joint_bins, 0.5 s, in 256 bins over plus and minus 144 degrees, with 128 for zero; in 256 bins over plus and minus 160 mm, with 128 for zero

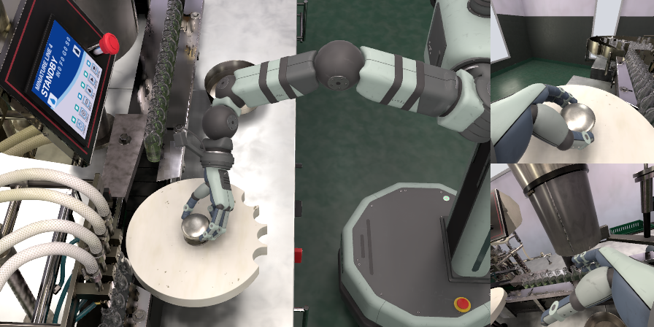R joints 143 63 49 123 18 8 15, 531 -130 370, 25 90 -36, 96 -28 -2, 81, tips 13 -10 103, 18 89 104, 3 90 105, -11 90 102. L joints 115 -2 5 58 74 -23 99, 614 417 224, 56 51 -65, 67 -74 0, 46, tips 12 -10 104, 20 -71 105, 4 -67 105, -8 -36 47. Torso joints 671. Camera 457 1145 1358, 5 -61 -79, -100 -5 -2

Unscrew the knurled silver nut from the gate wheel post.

128 128 128 128 128 128 128 255 128 128 128 128 128 128 128 128 128 128 128 128 133 129 128 139 121 133 132 157 127 141 130 129 118 129 127 122 130 128 128 128 128
